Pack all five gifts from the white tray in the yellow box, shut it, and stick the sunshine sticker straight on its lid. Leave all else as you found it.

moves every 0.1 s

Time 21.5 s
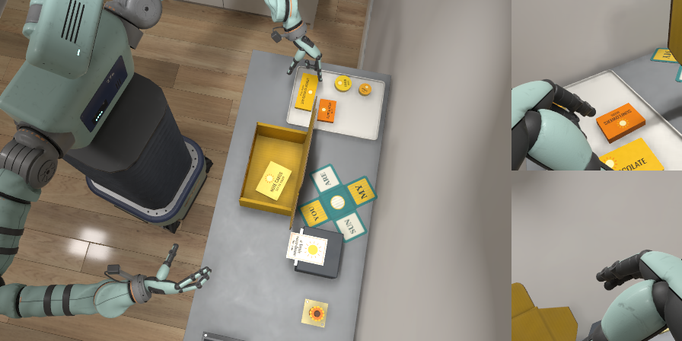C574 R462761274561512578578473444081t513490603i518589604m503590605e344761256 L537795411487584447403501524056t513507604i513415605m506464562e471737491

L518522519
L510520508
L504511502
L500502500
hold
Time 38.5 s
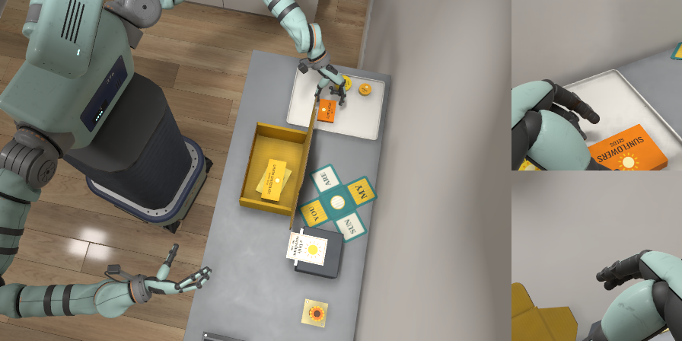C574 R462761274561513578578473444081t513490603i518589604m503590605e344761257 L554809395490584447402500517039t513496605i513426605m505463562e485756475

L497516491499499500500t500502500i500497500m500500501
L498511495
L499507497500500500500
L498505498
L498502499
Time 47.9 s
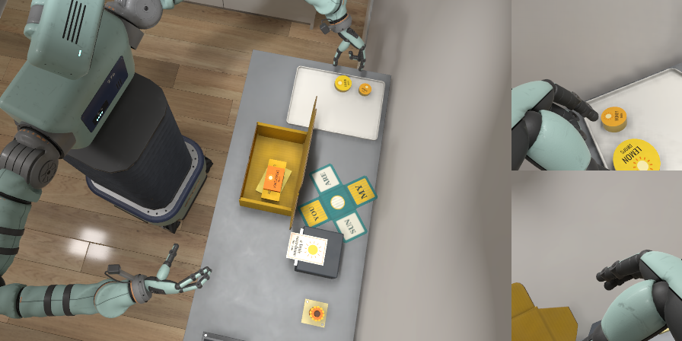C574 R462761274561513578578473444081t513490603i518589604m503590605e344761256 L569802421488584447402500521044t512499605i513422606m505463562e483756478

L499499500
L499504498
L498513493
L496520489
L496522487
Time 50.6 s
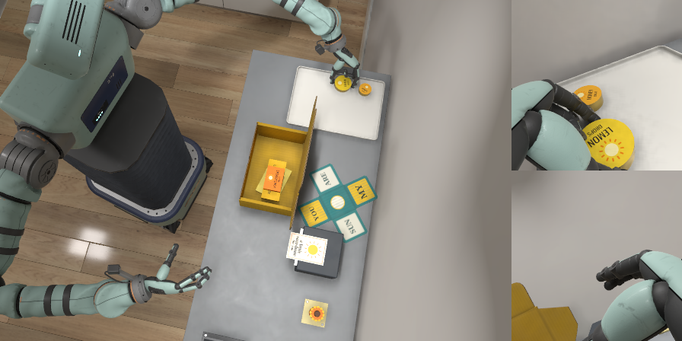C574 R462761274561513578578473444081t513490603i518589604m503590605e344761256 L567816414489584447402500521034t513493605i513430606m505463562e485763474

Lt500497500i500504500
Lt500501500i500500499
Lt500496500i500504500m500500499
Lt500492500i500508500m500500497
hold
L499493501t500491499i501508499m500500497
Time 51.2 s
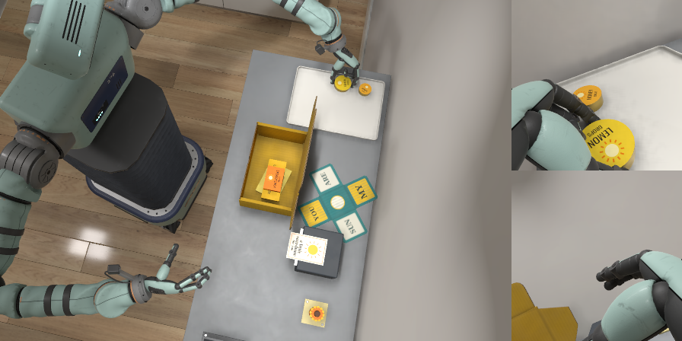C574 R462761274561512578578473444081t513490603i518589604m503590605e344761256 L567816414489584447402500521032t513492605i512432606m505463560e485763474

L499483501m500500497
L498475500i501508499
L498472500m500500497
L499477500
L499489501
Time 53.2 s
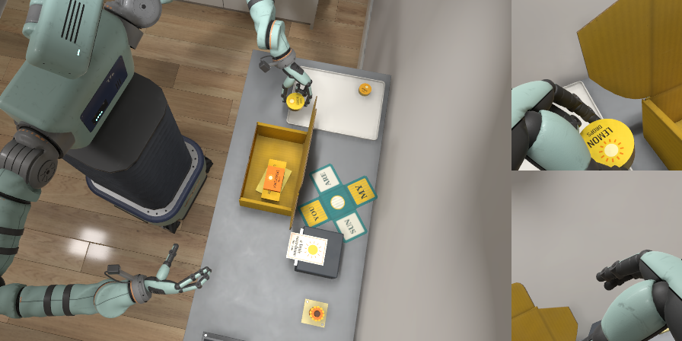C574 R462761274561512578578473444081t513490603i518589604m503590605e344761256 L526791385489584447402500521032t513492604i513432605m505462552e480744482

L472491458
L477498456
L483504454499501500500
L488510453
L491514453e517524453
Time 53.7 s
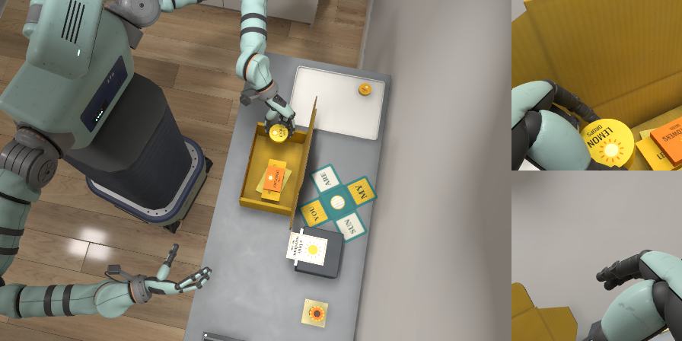C574 R462761274561512578578473444081t513490603i518589604m503590605e344761256 L515792360489584447402500522032t513492604i513432605m505462552e492755463

L494519454e513523453
L496521459
L497519467
L498517475
L498515483
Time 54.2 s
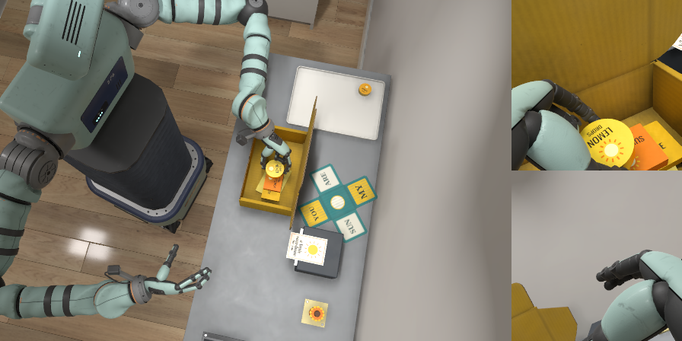C574 R462761274561512578578473444081t513490603i518589604m503590605e344761256 L513803339489584447402500522032t513492604i513432605m505462552e496766443

L498512490
L499509495
L500506498
hold
hold
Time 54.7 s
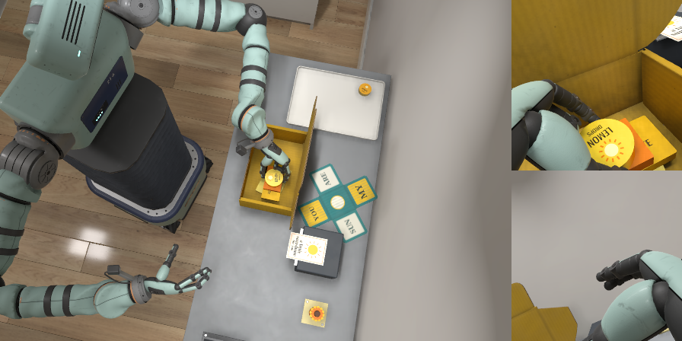C574 R462761274561512578578473444081t513490603i518589604m503590605e344761256 L513808335489584447402500522032t513492604i513432605m505462552e495770439

hold
hold
hold
L500498502
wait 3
Lt501496500i500504500
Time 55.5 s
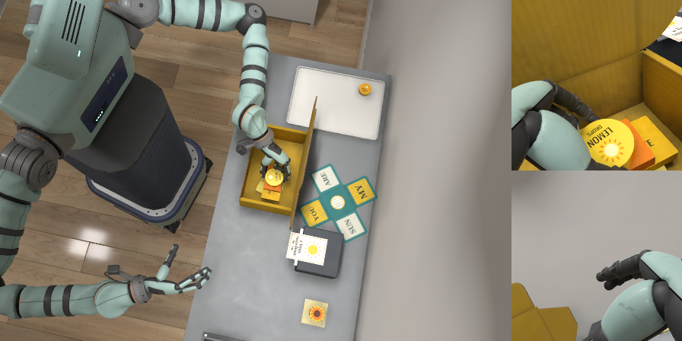C574 R462761274561512578578473444081t513490603i518589604m503590605e344761256 L513808336489584447402501522032t513492604i513432605m505462552e495770439

Lt500499500i500501500
Lt500501500i500499500
Lt500502500i500498500
Lt500502500i500498500
Lt500503500i500497500
Lt500506500i500493500m500501504
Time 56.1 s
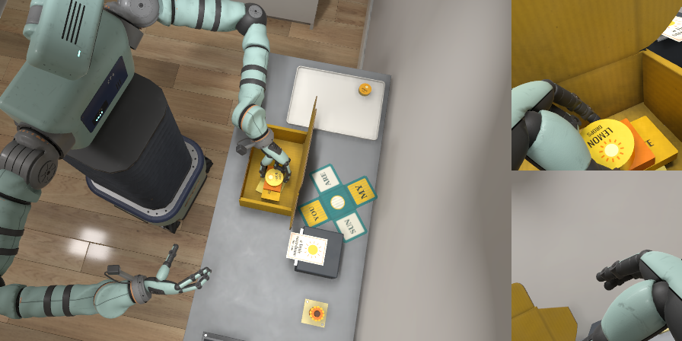C574 R462761274561512578578473444081t513490603i518589604m503590605e344761256 L513808336489584447402501522038t513495604i513428605m505462553e495770439

Lt500504500m500502506
Lm500501507
Lm500500505
L499494506m500500504
L499485514
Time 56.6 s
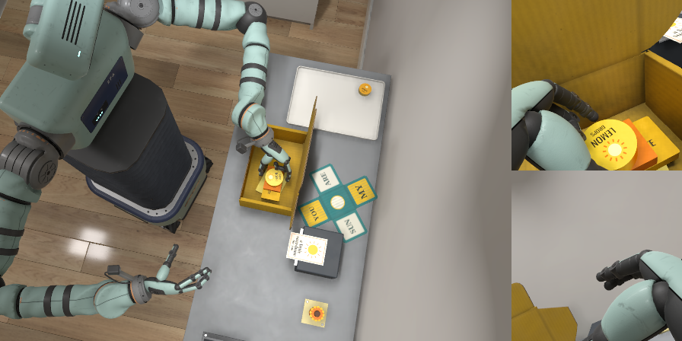C574 R462761274561512578578473444081t513490603i518589604m503590605e344761256 L513806337489584447402501522043t513499604i513423605m505464561e495770440

L500477525500499500500
L500472537e500476534
L501472545500499501500
L504475549500498501500
L507479551500498500500
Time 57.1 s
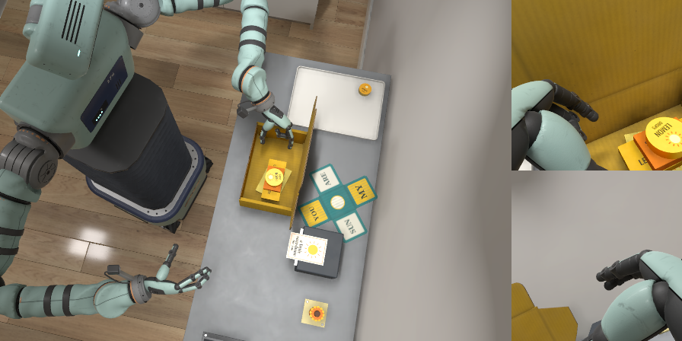C574 R462761274561512578578473444081t513490603i518589604m503590605e344761257 L514793359490584446402501518043t513499604i513423605m505464562e493758459

L510483552500497500500
L515488551500497500500
L519492550500497500500
L524496549501496500500
L529501546501496501500
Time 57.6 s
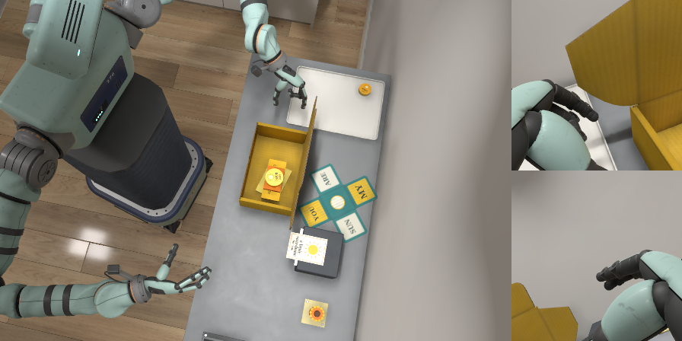C574 R462761274561512578578473444081t513490603i518589604m503590605e344761256 L525789386494584446401500512043t513499604i513423605m505464562e481744482

L533504542500496500500
L537507538500496500500
L541508534500496500500e498497502
L543509530500497500500
L545509527500497499500
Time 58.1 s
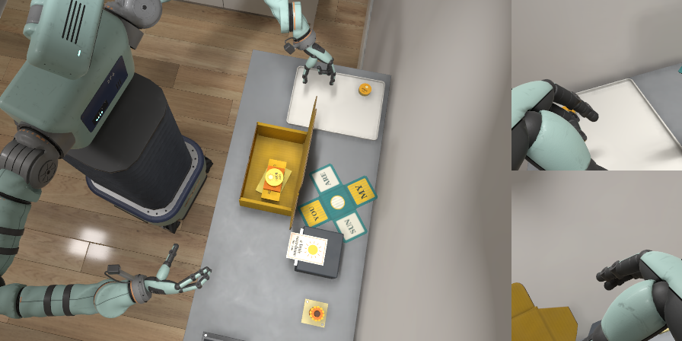C574 R462761274561512578578473444081t513490603i518589604m503590605e344761256 L547794405496583445400500506043t513499604i513423605m505464562e477741486

L546509524501497499500
L547509520
L549508518
L548507515
L545506511
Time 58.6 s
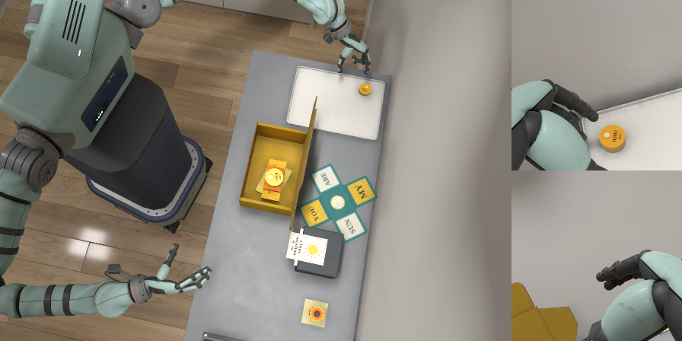C574 R462761274561513578578473444081t513490603i518589604m503590605e344761256 L574798416498584445400500504043t513499604i513423605m505464562e485751476

L537507506
L526509501
L515507498
hold
hold
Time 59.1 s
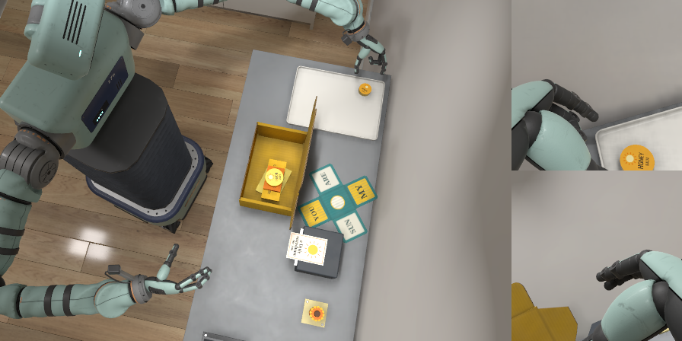C574 R462761274561513578578473444081t513490603i518589604m503590605e344761256 L585802417498584446400500504043t513499604i513423605m505464562e492758463

hold
L499499500
L499501499t500497500i500502500
L498508494t500495500i500505500
L498517490t500495500
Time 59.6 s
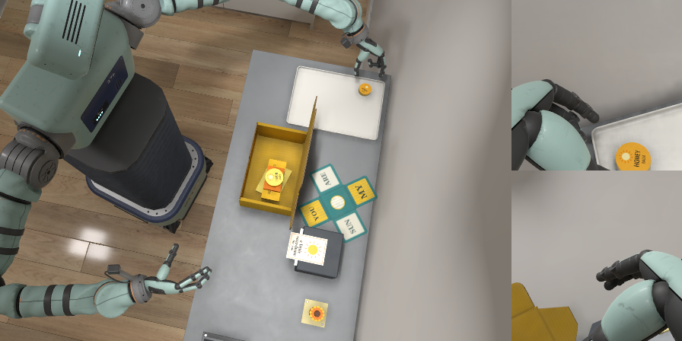C574 R462761274561513578578473444081t513490603i518589604m503590605e344761256 L584805415498584446400500504038t513496604i513426605m505464562e492759462

L498522488t500496500i500505500
L497522488t500496500i500504500
L498517491499499500500t500499500i500501500
L498511494t500498500i500503500
L498507496500500500500t500500501i500499500
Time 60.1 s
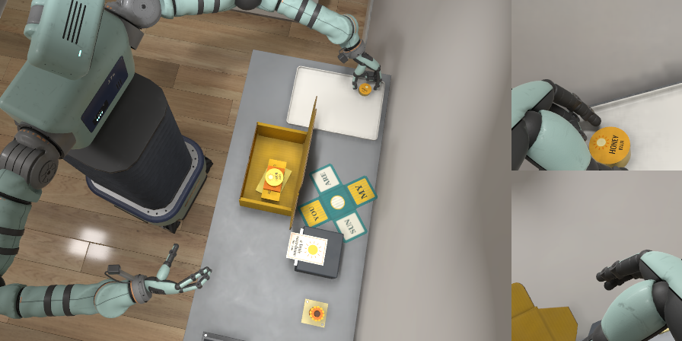C574 R462761274561513578578473444081t513490603i518589604m503590605e344761256 L584815410498584445400500503032t512492604i513431605m505464562e492765458

L498505497t500500501
L499502499t500501500i500499500
hold
Lt500500499
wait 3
L498498500
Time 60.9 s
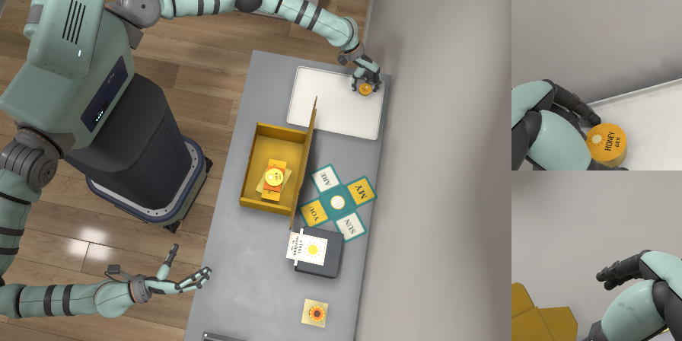C574 R462761274561512578578473444081t513490603i518589604m503590605e344761256 L584816409498584445400500504033t513492604i513430605m505464562e492766456

L497499499
hold
hold
hold
Lt500494501i500505500
hold
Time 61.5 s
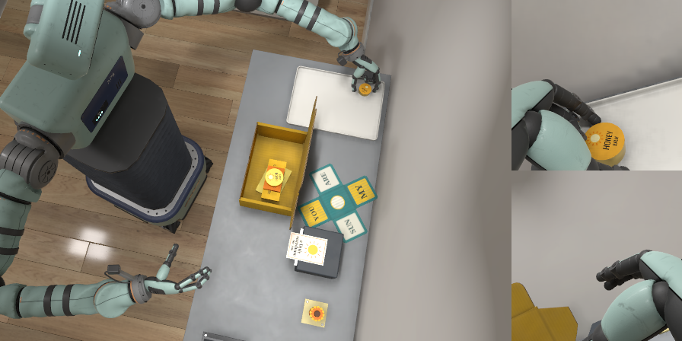C574 R462761274561512578578473444081t513490603i518589604m503590605e344761256 L584816409498584445400500504031t513490605i513431605m505464562e492766457

hold
Lt499496500i500505500
Li500505500
Lt499496500i500505500
Lt499496500i500505500
Lt499495500i500505500
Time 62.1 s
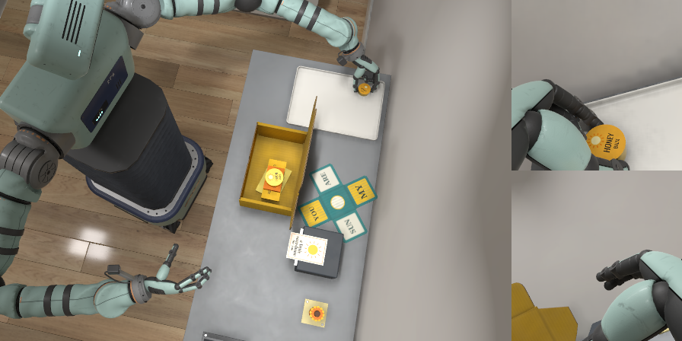C574 R462761274561512578578473444081t513490603i518589604m503590605e344761256 L584816409498584445400500504023t514486605i513438606m505464562e492766457

Lt499498499i500502499
Lt499494499i500506499m500500499
Lt500491498i501508498m500500497
hold
L499493501t500491499i501509499m500500497
L499483501m500500497
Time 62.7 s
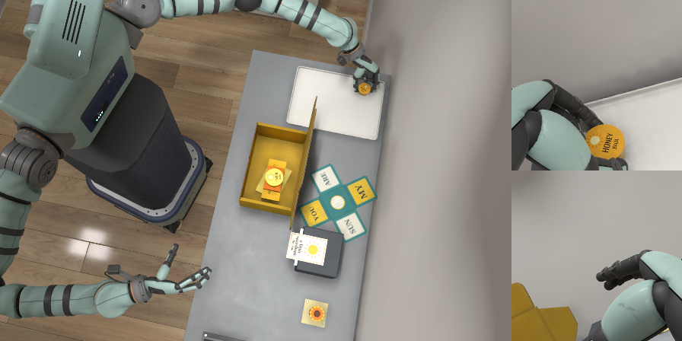C574 R462761274561512578578473444081t513490603i518589604m503590605e344761256 L584816409498584445400500504021t514485604i513439605m505464559e492766457

L499475501t500494499i500506499
L498472500t500496499i500504499m500500498
L498477500m500499499
L499488500
Lm500500501
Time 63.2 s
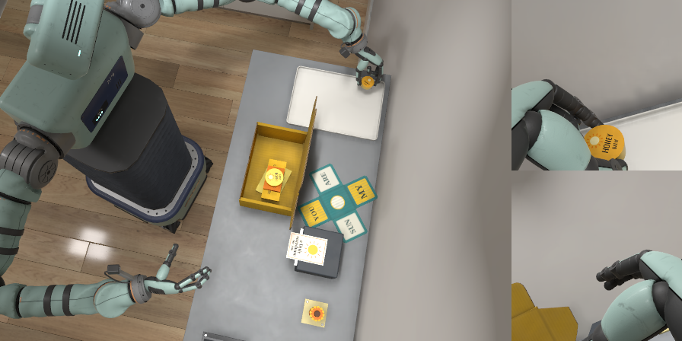C574 R462761274561512578578473444081t513490603i518589604m503590605e344761256 L584805409498584445400500503022t513485604i513439605m506463556e492760460

hold
hold
L487495495e497491510
L474492488500501500500
L463491486500502500500
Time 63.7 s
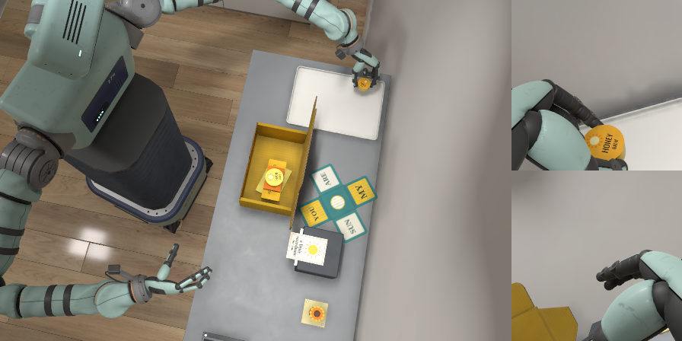C574 R462761274561512578578473444081t513490603i518589604m503590605e344761256 L579804406498584445400500504021t513485604i513439605m505464557e491757465

L454491485500503500500
L450491485500503500500t500494500i500506499m500500499
L450491485500504501500t500493500i500507499
L450490484500504501500t501492499i501508499m500499498
L451489483500504501500t501491499
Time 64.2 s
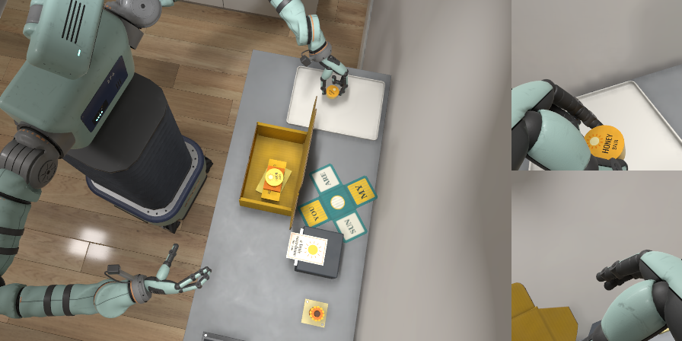C574 R462761274561512578578473444081t513490603i518589604m503590605e344761256 L553800398495584446400501509021t513485605i512439605m506463556e484747478

L451488482500505501500m500500498
L452487481500505501500i501509498m500500498
L455486477500505500500
L459486472500504500500
L465488465499504501500
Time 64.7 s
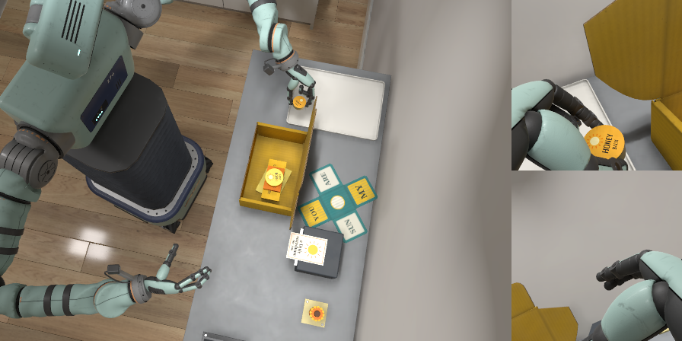C574 R462761274561512578578473444081t513490603i518589604m503590605e344761256 L529793385491584447401501517021t514485605i513440605m506463553e481744481

L471490460499504501500
L478494455500503500500
L484498452
L488503451e522518454
L489507452
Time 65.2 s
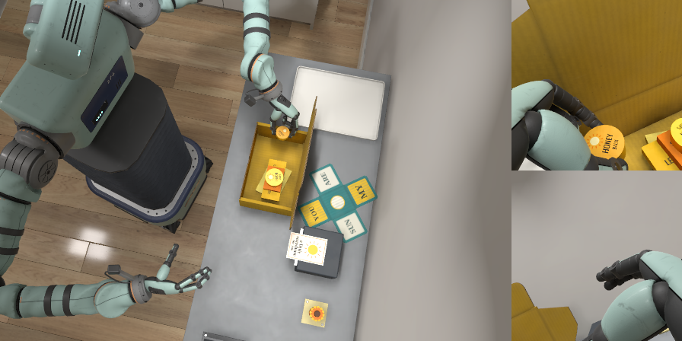C574 R462761274561512578578473444081t513490603i518589604m503590605e344761256 L518792360489584447402500521021t514485605i513440605m506463553e492753463

L490510454
L491513457
L492514466
L493513475
L495512483
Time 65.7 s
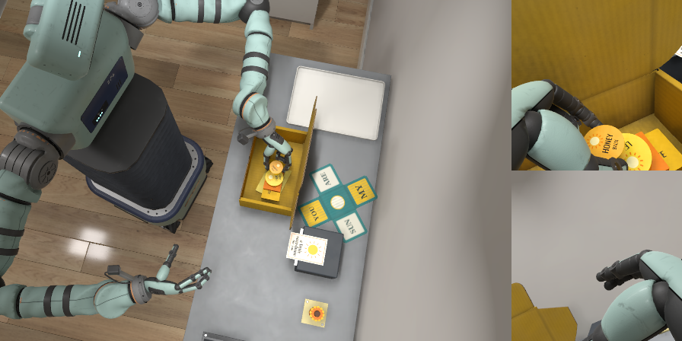C574 R462761274561512578578473444081t513490603i518589604m503590605e344761256 L514800339489584447402500521021t514485605i513440605m506463553e497763442

L497511490t500494499i501506499
L498509495t500496499i501504499m500500501
L499506498m500500502
L499502500m500500503
hold
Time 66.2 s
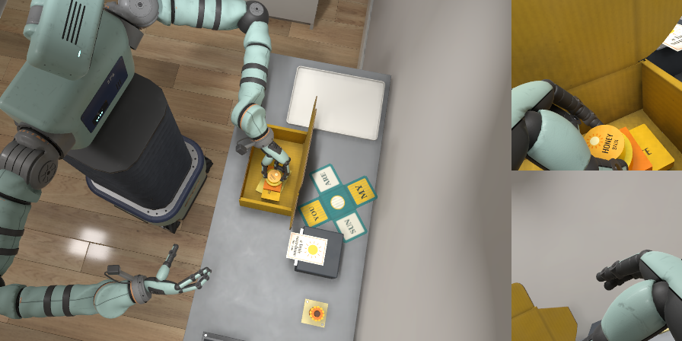C574 R462761274561512578578473444081t513490603i518589604m503590605e344761256 L513804335489584447402500521022t513485604i513439605m506463555e496766438

hold
hold
hold
hold
L500498502
hold
